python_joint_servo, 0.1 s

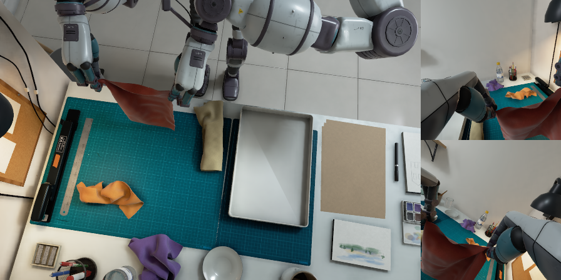R joints 23 14 9 136 24 -89 2, 590 -262 302, 30 9 -95, 95 10 31, 0, tips 19 51 153, 25 68 155, 9 56 78. L joints 71 34 -75 130 16 -88 100, 583 -58 271, 21 -35 -92, -97 -18 -15, 0, tips 19 -49 154, 30 -61 154, 6 -60 153. Torso joints 529. Base. Camera 924 79 1038, -29 -3 -96, -14 99 1
right.servo_j([0.403, 0.250, 0.161, 2.378, 0.421, -1.556, 0.041])
right.gripper.move(0.000)
right.move_thumb(0.019, 0.051, 0.153)
right.move_index(0.025, 0.068, 0.155)
right.move_middle(0.009, 0.056, 0.078)
left.servo_j([1.243, 0.596, -1.314, 2.270, 0.281, -1.542, 1.753])
left.gripper.move(0.000)
left.move_thumb(0.019, -0.049, 0.154)
left.move_index(0.030, -0.061, 0.154)
left.move_middle(0.006, -0.060, 0.153)
torso.move(0.529)
base.move(0.000, 0.000, 0.000)

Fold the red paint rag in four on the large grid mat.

right.servo_j([0.425, 0.238, 0.187, 2.360, 0.424, -1.639, 0.106])
right.move_thumb(0.022, 0.063, 0.149)
right.move_index(0.027, 0.055, 0.151)
left.servo_j([1.274, 0.557, -1.315, 2.257, 0.316, -1.617, 1.730])
left.move_thumb(0.023, -0.065, 0.148)
left.move_index(0.029, -0.052, 0.151)
left.move_middle(0.007, -0.058, 0.153)
